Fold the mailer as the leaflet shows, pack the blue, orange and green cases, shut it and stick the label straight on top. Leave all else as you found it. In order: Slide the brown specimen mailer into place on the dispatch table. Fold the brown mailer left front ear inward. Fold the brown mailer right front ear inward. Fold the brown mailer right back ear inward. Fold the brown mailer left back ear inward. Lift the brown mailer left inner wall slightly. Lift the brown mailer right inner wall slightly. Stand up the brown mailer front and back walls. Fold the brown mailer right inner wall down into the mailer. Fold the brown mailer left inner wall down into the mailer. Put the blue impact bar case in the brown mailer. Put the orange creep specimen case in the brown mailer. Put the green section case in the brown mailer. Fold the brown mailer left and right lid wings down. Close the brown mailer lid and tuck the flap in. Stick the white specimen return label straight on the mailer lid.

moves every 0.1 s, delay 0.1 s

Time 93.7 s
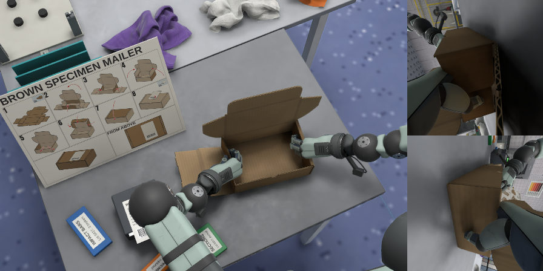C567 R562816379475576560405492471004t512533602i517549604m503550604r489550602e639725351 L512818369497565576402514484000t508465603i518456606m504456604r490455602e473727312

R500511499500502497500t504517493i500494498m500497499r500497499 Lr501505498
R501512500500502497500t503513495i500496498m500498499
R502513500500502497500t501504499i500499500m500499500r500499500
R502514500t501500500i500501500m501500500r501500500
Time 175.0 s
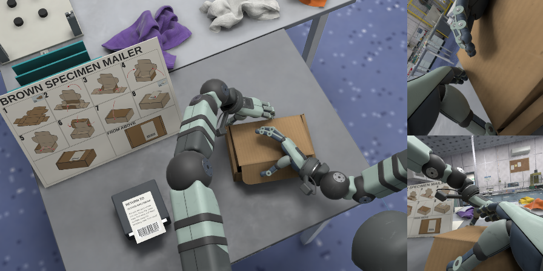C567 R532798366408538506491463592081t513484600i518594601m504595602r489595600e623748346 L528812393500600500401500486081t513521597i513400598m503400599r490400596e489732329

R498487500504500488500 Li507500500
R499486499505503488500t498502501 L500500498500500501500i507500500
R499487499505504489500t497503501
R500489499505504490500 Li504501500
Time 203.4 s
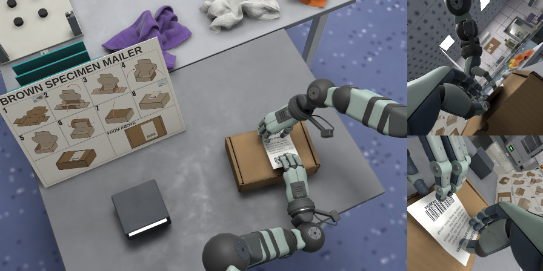C567 R543804379499600497402499478028t512519604i517559605m503558605r490560602e606720342 L551800358484564575512577437022t512478605i518443605m503444605r489443602e506741290

R502505498t501512498i500493499m500497500 L499499490498500500500t500503500i500497500m500497500r500497500
R502498498t501511498i500496499 L499497470496499499500t500507500i500494500m500493500r500493500
R504493491t500504499i500499500m500499500 L490494461494498498500t500510500i500491500m500490500r500490500e477489493
R508489476t499491502i500506501m500503501 L472491467493498498500t500511500i500489500m500489500r500489500
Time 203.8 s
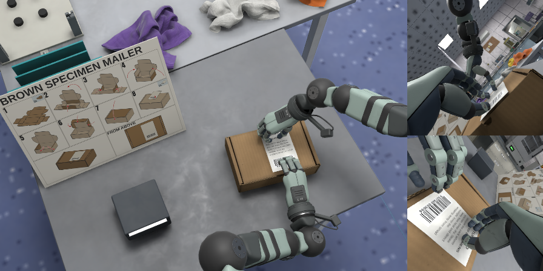C567 R543804379500600497402499478015t513528603i517553604m503557604r490560602e606719341 L550800353484566573512575435027t512480605i518441605m503441605r489440602e505739290

R508492470m500503501e515482496 L456488477494499498500t500512500i500489500m500489500r500489500
R505502480 L449488483494499498500t500510500i500490500m500490500r500490500
R501510493 L448489487493498498500
R500513499t500499500 L448490489493498498500
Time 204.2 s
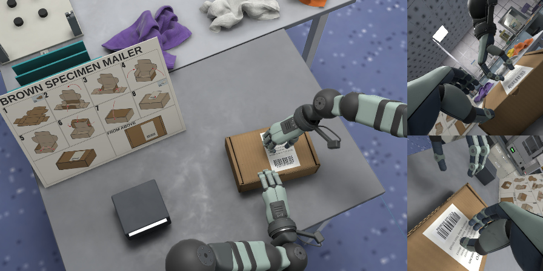C567 R546803370500600497402500478027t512520605i518559605m503559606r490560602e612713340 L532795341485574565516567427055t512494605i518427605m503426605r489426602e482728280

R500510500 L449490488493498498500
L449489487493499498500
R501508499 L457492490495499498500
R501508499m500502501 L477496495
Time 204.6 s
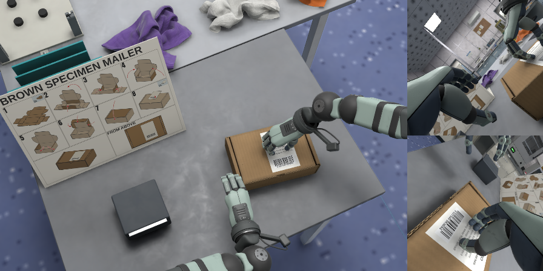C567 R546804370500600497402499478027t513519604i518559605m503558605r490559602e611714340 L512791337486581557520559422059t512496605i518425605m503424605r489424602e466727265

R502505499
R503498499t500502500
R504493491t500502500m500504501
R507490475
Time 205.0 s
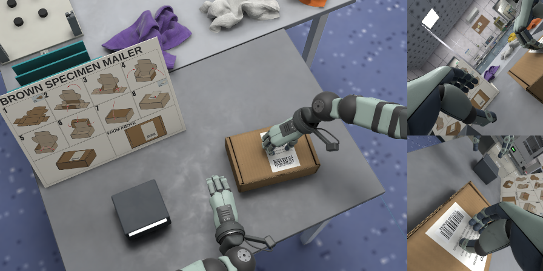C567 R546804370501600497402500478027t513519604i517559605m503559605r490559602e611714340 L507790336486582556520558421059t512496605i518425605m503424605r489424602e462727260

R509493470m500500499
R506502480m500499500
R502510493t500499500m500498500
R500513499m500499500
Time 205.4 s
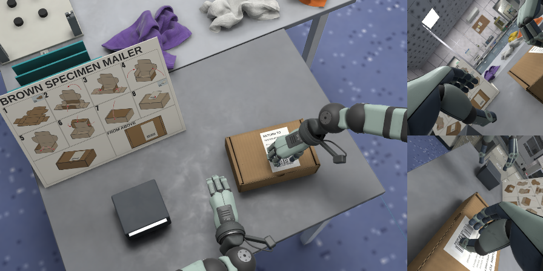C567 R548802361500600497402500478027t513520604i517559605m503560605r490559602e615708338 L507790336486582556521558421059t512496605i518425605m503424605r489424602e462726260

R500510500
R502508499
hold
R502509500
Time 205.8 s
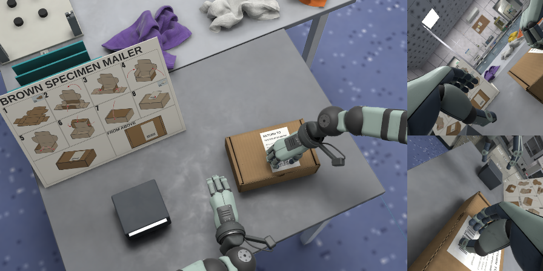C567 R548805361500600497402499478027t513519604i517559605m503558605r490559602e614710339 L507790336486582556521558421059t512496605i518425605m503424605r489424602e462726260

Rt499501500m500502501
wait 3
Rm500503502
hold
L500501500
Rt498502501m500504502
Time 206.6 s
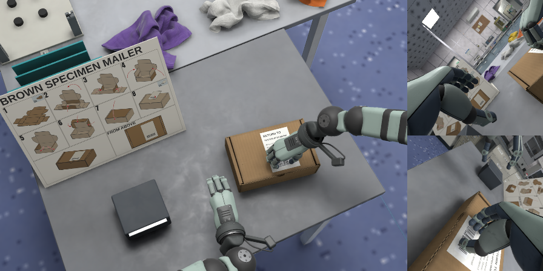C567 R548805361500600497402499478027t513519604i518559605m504558605r490559602e614710339 L507790336486582556521558421059t512496605i518425605m503424605r489424602e462727260

hold
hold
R502499499
R503488500t498500500i500501500m499505502r500501500
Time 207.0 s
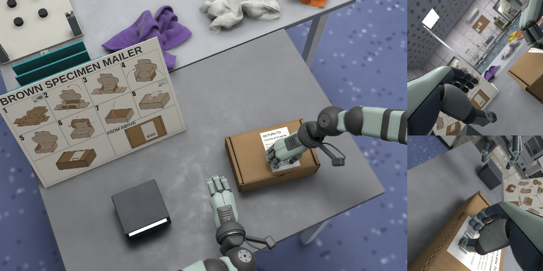C567 R548805361500600497402500478027t513520605i518559605m504558605r490559602e614710339 L507790336486582556521558421059t512496605i518425605m503424605r489424602e462726260

R509471502502503501500t499495500i500505500m499508501r500505500
R520459505505505503500t501491499i500508500m500507499r500508500e530475487
R534465511506506504500t501489499i500510500m500508498r500510500e539482488
R546478519506506504500t501488500i500511500m501508499r500511500e541492489 Le497507498
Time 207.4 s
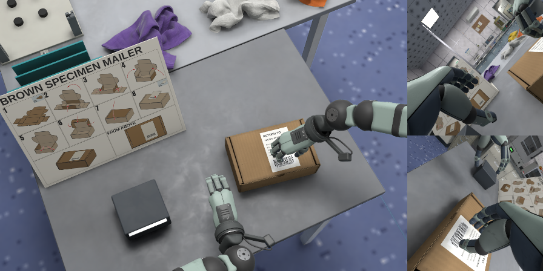C567 R553793363498600501402498483038t512515605i518565605m503567606r490565602e626701334 L506791336486582556521558421059t512496605i518425605m503424605r489424602e462726260

R550487523505506503500t501490500i500509500m500508500r500510500e539497489 Le496509497
R547490522505506502500i500506500r500506500 Le498506498
R529493513503504501500 Le500501500
Le500501500
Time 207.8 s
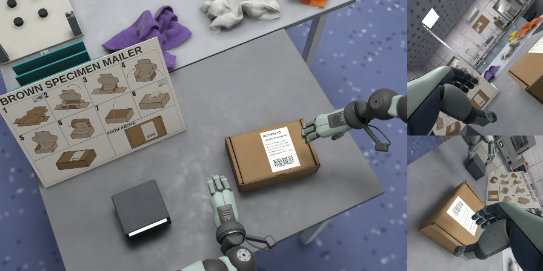C567 R573787372494599509401495491059t513504605i518575605m503575606r490576602e640700329 L507791336486582556521558421059t512496605i518425605m503424605r489424602e461728259

R500498499t500499500 L499499498500500500500e500502499
L499500499e500501500
Le500500501
hold
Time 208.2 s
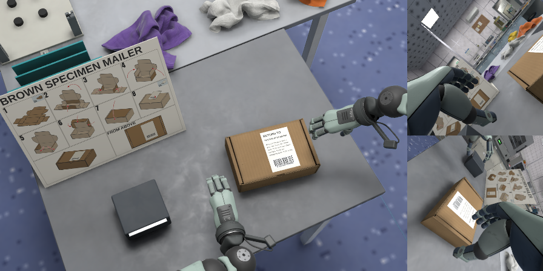C567 R574787373494599509400495492060t513503605i518575605m503576606r490576602e640700329 L507791336486582556521557421059t512496605i518425605m503424605r489424602e461728259

hold
hold
hold
hold
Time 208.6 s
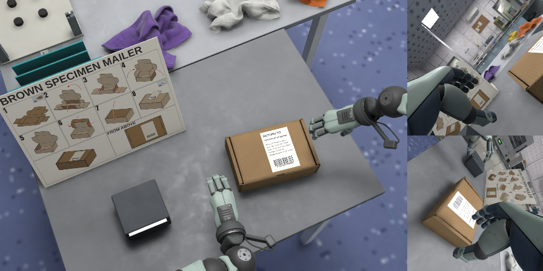C567 R574787373494599509400495492060t513503605i518575605m503576606r490576602e640699329 L507790336486582556521558421059t512496605i518425605m503424605r489424602e461728259

hold
hold
hold
hold
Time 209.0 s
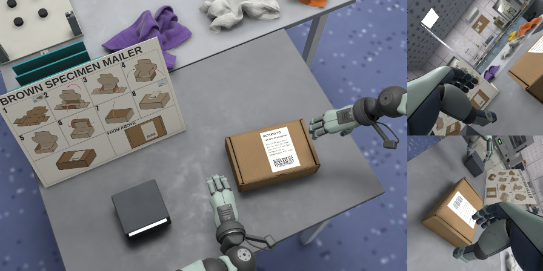C567 R574787373494599509400495492060t513503605i518575605m503576606r490576602e640699329 L507791336486582556520557421059t512496605i518425605m503424605r489424602e461728259

hold
hold
hold
hold
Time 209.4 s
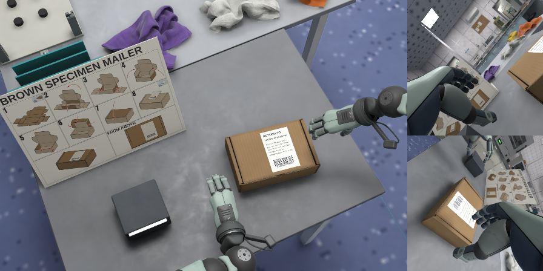C567 R574787373494599509400495492060t513503605i518575605m503576606r490576602e640699329 L507791336486582556520557421059t512496605i518425605m503424605r489424602e461728259

done
